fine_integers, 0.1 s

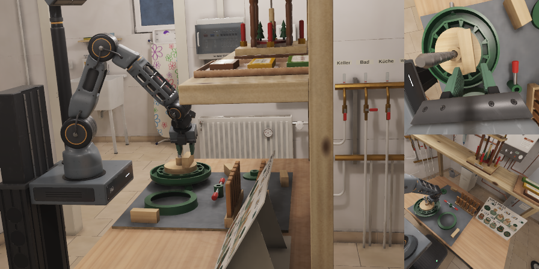R 414 150 158, -1 39 -92, 100 3 0, 36. Base. Camera 875 -1728 657, -20 95 -22, 98 19 -6
41355,14983,15754,-19685,-20258,-3983,3635,0,0,0

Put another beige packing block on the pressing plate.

44791,15713,16085,-19620,-21277,-3067,5034,0,0,4
